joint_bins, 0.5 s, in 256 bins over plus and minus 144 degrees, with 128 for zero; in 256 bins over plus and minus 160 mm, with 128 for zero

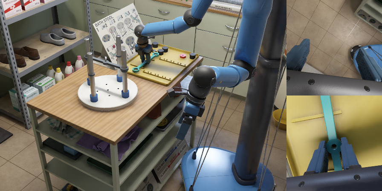R joints 27 16 57 -15 -77 -76, 432 -456 28, -15 -20 -97, -80 60 0, 28. L joints 44 -3 118 11 -101 124, 379 450 231, 30 4 -95, -24 -96 -12, 94. Torso joints 842. Base. Camera 595 1431 1047, -6 -83 -56, -100 8 -1

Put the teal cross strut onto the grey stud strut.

127 127 136 130 121 134 0 128 128 128 128 128 128 255 128 128 128 128
